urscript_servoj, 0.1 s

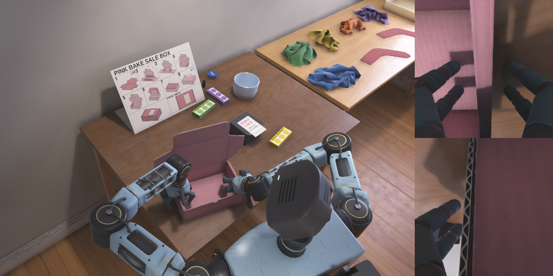R joints 89 39 -111 131 32 -84 16, 459 -108 40, 68 -5 -73, 6 100 0, 55, tips 18 -36 131, 19 35 131, -19 36 131, -19 -35 131. L joints 91 39 -102 102 88 -78 -30, 468 131 24, 2 0 -100, 6 100 0, 56, tips 18 36 131, 19 -37 131, -19 -36 131, -19 36 131. Torso joints 596. Base. Camera -149 364 1093, 60 -32 -73, -41 -91 7
servoj([1.5501, 0.6892, -1.9328, 2.2879, 0.5512, -1.4660, 0.2774]) # right
rq_move(129) # right
set_thumb([0.018, -0.036, 0.131]) # right
set_index([0.019, 0.035, 0.131]) # right
set_middle([-0.019, 0.036, 0.131]) # right
set_ring([-0.019, -0.035, 0.131]) # right
servoj([1.5967, 0.6738, -1.7811, 1.7770, 1.5340, -1.3645, -0.5247]) # left
rq_move(127) # left
set_thumb([0.018, 0.036, 0.131]) # left
set_index([0.019, -0.037, 0.131]) # left
set_middle([-0.019, -0.036, 0.131]) # left
set_ring([-0.019, 0.036, 0.131]) # left
set_torso([0.596])
set_base([0.000, 0.000, 0.0000])

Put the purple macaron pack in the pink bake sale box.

servoj([1.5877, 0.7060, -1.8785, 2.2894, 0.6873, -1.4596, 0.2173]) # right
rq_move(127) # right
set_middle([-0.019, 0.035, 0.131]) # right
set_ring([-0.019, -0.036, 0.130]) # right
servoj([1.6212, 0.6824, -1.7634, 1.7932, 1.5569, -1.3934, -0.5213]) # left
set_thumb([0.018, 0.035, 0.131]) # left
